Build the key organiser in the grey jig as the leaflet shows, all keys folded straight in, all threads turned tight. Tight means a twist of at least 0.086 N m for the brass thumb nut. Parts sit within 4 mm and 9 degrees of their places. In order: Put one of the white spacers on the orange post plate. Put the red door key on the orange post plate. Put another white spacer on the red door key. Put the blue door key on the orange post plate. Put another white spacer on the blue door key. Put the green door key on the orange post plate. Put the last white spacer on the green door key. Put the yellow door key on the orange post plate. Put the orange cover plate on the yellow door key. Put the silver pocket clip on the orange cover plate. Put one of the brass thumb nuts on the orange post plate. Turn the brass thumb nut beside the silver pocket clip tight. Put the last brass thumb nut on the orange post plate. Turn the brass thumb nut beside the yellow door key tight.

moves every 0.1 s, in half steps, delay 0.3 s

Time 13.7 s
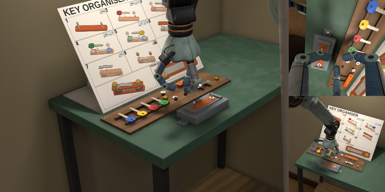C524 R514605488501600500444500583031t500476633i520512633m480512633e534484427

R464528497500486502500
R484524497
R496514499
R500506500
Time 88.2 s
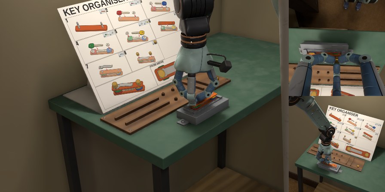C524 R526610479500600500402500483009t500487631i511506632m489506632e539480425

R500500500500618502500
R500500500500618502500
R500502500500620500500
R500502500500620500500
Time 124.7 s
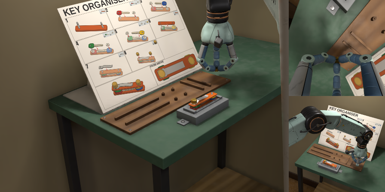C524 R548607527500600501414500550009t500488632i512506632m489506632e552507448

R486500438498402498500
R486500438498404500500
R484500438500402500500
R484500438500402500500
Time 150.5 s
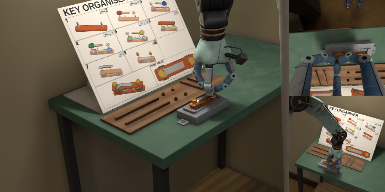C524 R539610492500600500400500493009t500488631i511505632m489507632e546484431

R502500500500622502500
R500500500500620502500
R500502500500620500500
R500502500500618500500
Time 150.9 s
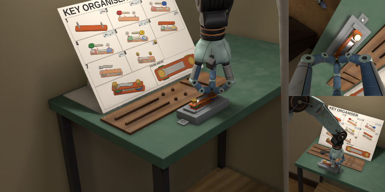C524 R539610492500600500432500573009t500488631i511505632m490507632e546485431

R500500500500622502500
R500500500500620502500
R500500500500618500500
R500500500502620500500
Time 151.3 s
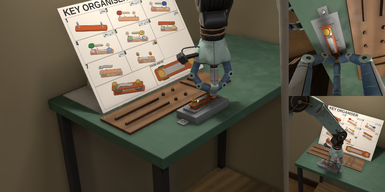C524 R539610492500600500516500599009t500488631i511505632m489507632e546485431

R500500500502622500500
R500500500500620502500
R500500500500620502500i493498496m506494495
R500500500500620500500
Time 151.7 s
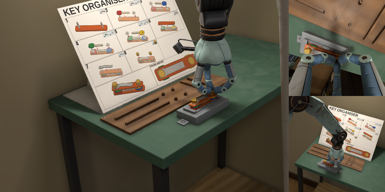C524 R539610492500600500592500539009t500488631i511505632m490507632e546485431

R500500500500620500500
R500500500502620500500
R500500500502620500500
R500500500500612502500t500503498i495499497m505495496
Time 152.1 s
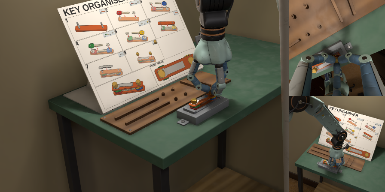C524 R539610492500600500589500454008t500487631i510506632m489506632e546485431

R500500500500570502500t500501499i498500499m502498498
R500500500500526500500t500499500i501501500m499501500
Rt500497500i503502500m497502500
Rt500497500
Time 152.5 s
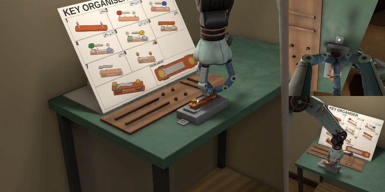C524 R539610492500600500533500406009t500487632i510506632m489506632e546484431

hold
Ri502501500
Rt500499501i502501501
Rm499500500
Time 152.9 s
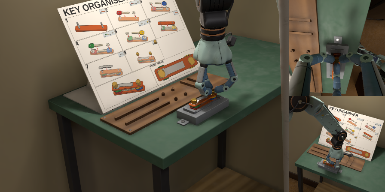C524 R539610492500600500532500405015t500484632i513507632m486508632e546484431

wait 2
R500500500500452500500
R500500500500402500500
R500498500500380498500
R500498500500378498500
R500500500500380498500
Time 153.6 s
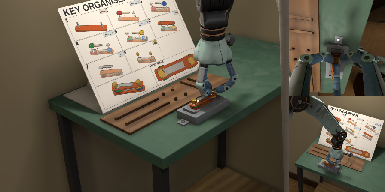C524 R539610492500600500553500415017t500483632i515508633m485508632e546485431

R500502500500382500500
R500500500500382500500
R500500500500382498500
R500500500500380498500
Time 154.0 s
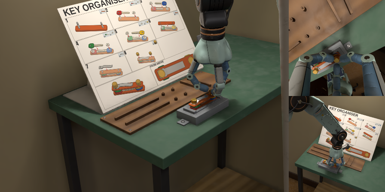C524 R539610492500600500599500490017t500483632i515508633m485508632e546484431

R500500500498378498500
R500500500498380500500
R500500500500382500500
R500500500500380498500
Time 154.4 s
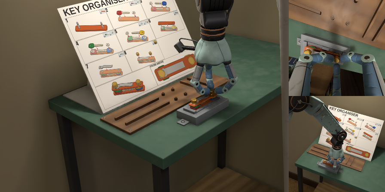C524 R539610492500600501578500562017t500483632i515508633m485508632e546484431

R500500500500380498500
R500500500500380500500
R500500500500382500500
R500500500500382498500
